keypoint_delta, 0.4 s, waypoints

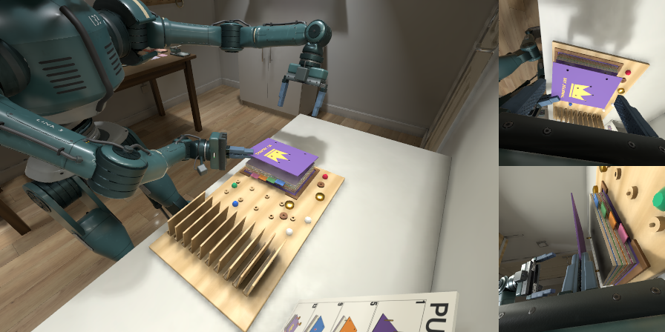R -10 434 593, 100 8 -5, -8 99 -10, 2. L 144 330 692, -24 92 -30, 79 1 -61, 110. Base. Camera 522, -2 63 77, 100 2 0

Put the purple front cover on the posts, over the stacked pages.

R499508497500506502501497503 L500500500 B500500500
